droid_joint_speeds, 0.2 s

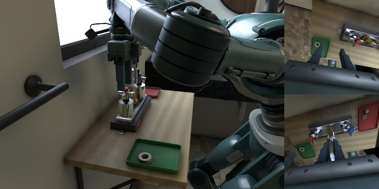R joints 108 3 -87 77 -73 98 -106, 440 54 217, 0 0 -100, 1 -100 0, 18. L joints 108 54 -89 109 -75 101 -123, 415 233 194, -1 0 -100, 1 -100 0, 48. Torso joints 345. Base. Camera 229 762 392, 23 -89 -38, -97 -26 1

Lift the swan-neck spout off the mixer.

[0.05, 0.47, 0.10, 0.82, 0.12, 0.00, 0.38, 1.00, -0.01, -0.03, 0.00, -0.02, 0.00, -0.01, 0.02, 0.56, 0.000, 0.000, 0.000, 0.00]
